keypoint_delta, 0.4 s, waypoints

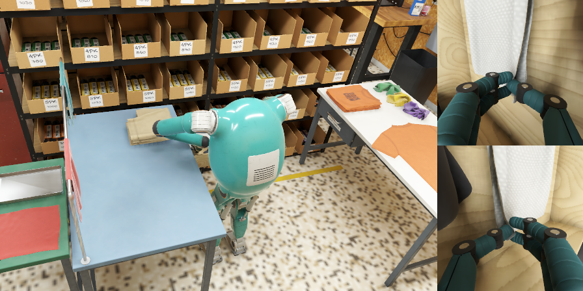R 184 1604 1911, -23 72 65, -25 -69 68, 0, tips 0 -5 142, 12 7 145, -12 6 144. L 0 1605 1848, -24 72 65, 23 69 -69, 0, tips 0 5 142, 12 -4 144, -12 -5 145. Base. Camera 2279, 6 65 76, 100 -10 0

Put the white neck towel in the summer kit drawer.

R500497502506518479494486513t500484504i500513502m500514502 L500498500505517484495483516t500517503i500484502m500484502 B500500500
